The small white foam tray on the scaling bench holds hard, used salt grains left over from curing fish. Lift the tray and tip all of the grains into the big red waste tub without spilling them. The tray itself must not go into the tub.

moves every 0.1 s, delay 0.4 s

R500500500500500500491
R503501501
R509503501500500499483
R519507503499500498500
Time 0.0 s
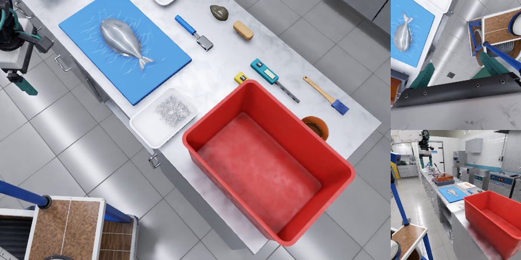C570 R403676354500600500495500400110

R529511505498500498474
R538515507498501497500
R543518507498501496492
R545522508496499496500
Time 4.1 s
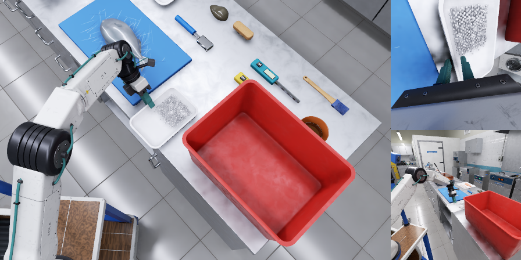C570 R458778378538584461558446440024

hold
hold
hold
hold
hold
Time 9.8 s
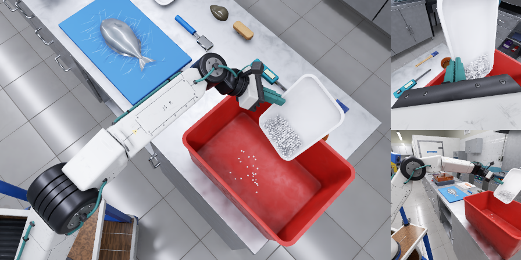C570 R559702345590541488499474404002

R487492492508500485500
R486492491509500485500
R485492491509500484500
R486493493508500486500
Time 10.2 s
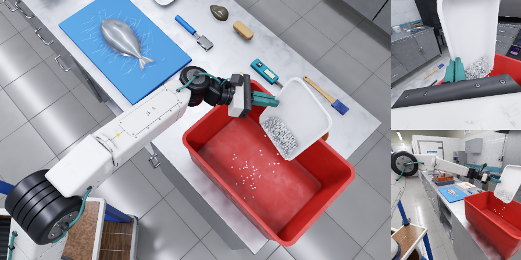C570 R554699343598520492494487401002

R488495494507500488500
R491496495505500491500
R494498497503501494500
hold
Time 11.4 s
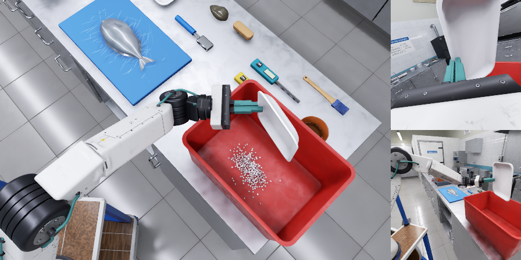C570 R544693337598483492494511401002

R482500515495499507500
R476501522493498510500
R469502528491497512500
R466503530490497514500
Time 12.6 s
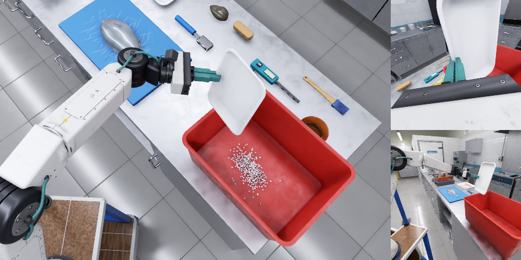C570 R515697363597523500504482402002

R462512530490497514500
R461513530490497514500
R460516527490497515500
R463519522490497515500
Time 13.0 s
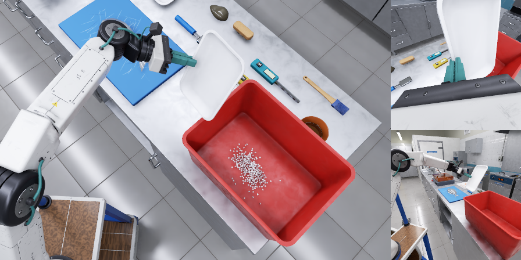C570 R498701377590544498514468406002

R470529510489497514500
R476541496488498513500
R480546487488498513500
R481548484488498513500
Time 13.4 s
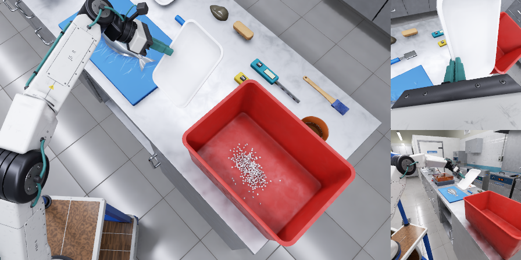C570 R480708390578563494527459413002

R481548483489499513500
R481548483489499512500
R485548485489499511500
R488548489490499511500
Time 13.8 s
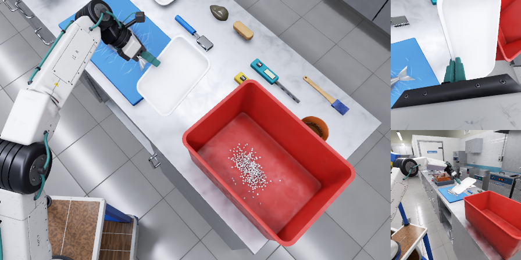C570 R470726388564575484539451423002

R491548492491500510500
R493546493492500509500
R495543494493500508500
R496537495495500506500
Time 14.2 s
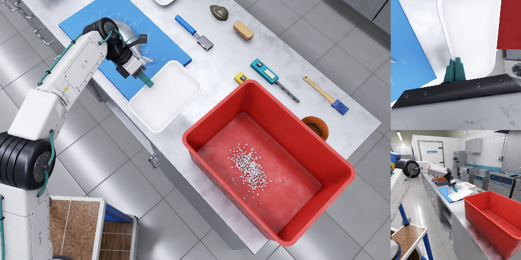C570 R462748381550582472550446432002

R497530498497500503500
R498523499
R499517500
R500511500
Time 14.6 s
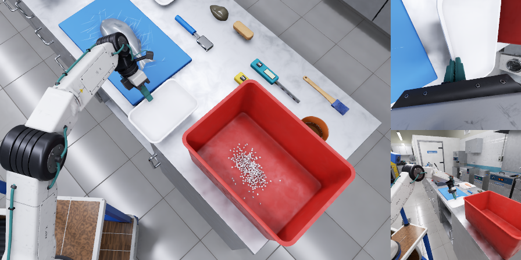C570 R459768378539584462557446439002

R500506500
hold
hold
R500500500500500500523
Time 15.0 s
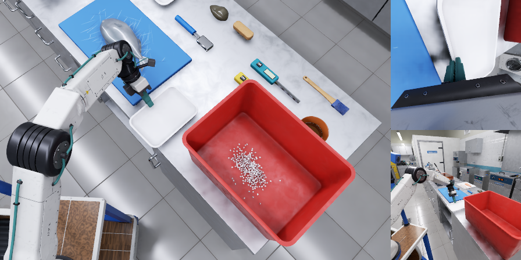C570 R459777378538584461558445440002

hold
hold
hold
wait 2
R499499500
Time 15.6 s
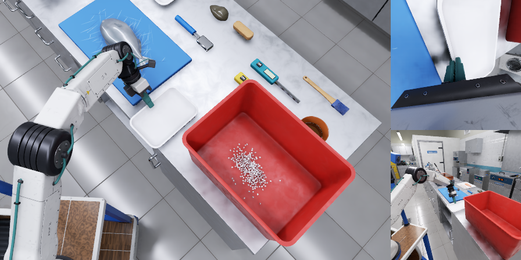C570 R459778378538584461558446440013

R498495502
R496490504500500500512
R494483506501500501500
R492474508502500503540
R492466508504500504540
R492461508506500506540
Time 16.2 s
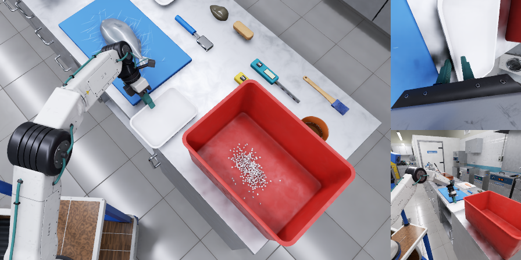C570 R458777379538584461558446440025

R493463507506500506540
R494469506505500505540
R496479504504500504522
R498486502
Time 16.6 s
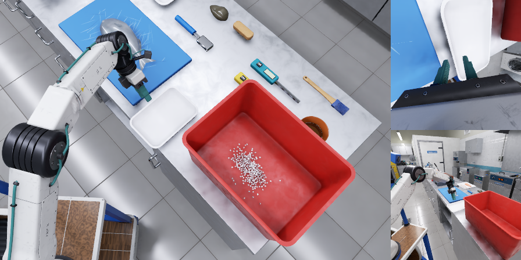C570 R455767382535587464560450438048

R499494501
hold
R500500500
hold
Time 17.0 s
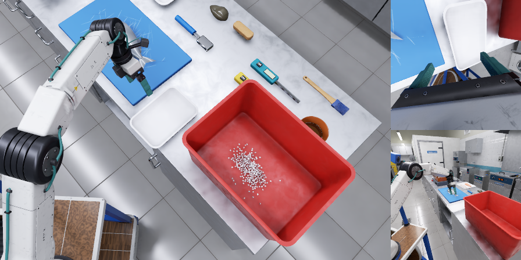C570 R452753384528592471564460434110

hold
hold
hold
hold
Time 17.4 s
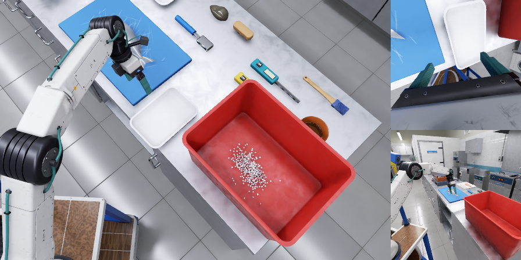C570 R452751385527592472564461434110

hold
hold
hold
hold
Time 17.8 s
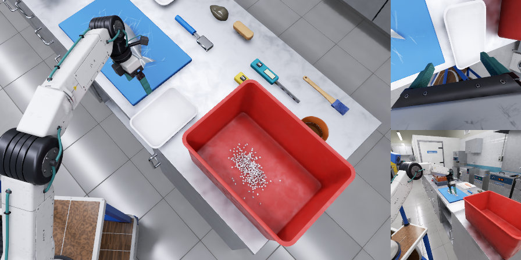C570 R452751385527592472564461434110

hold
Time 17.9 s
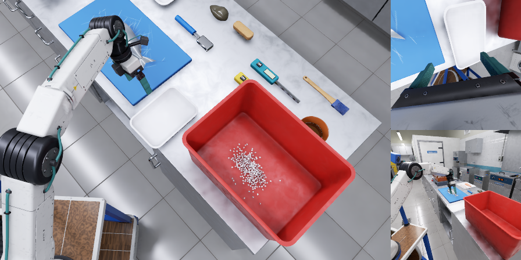C570 R452751385527592472564461434110

hold
hold
hold
hold
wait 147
done
